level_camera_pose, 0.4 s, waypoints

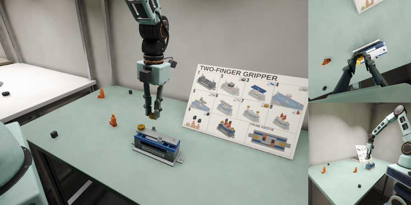R -1 312 514, 0 100 0, 78 0 -62, 27. Base. Camera 460, 1 47 88, 100 -1 0
R500578379500600500578500438027 B500500500

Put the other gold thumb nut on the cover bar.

R515579362500600500587500450016
